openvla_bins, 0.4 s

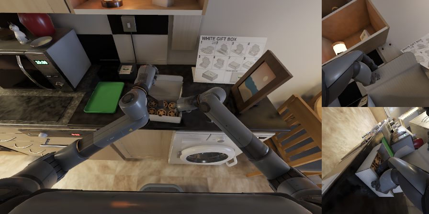R 113 25 668, -1 32 95, -99 -12 3, 3, tips 16 39 122, 25 59 124, 6 59 123, -14 43 56. L -27 -146 552, 22 -21 95, -6 97 23, 0, tips 17 -39 123, 24 -53 125, 6 -53 124, -13 -42 57. Base. Head 1 52. Camera 590, 0 -61 -79

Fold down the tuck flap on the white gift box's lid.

128 128 128 128 128 128 0 128 128 128 128 128 128 128 128 128 128 128 128 128 140 132 186 133 124 0 128 128 128 128 129 127 128 128 128 128 127 127 128 128 128 128 128
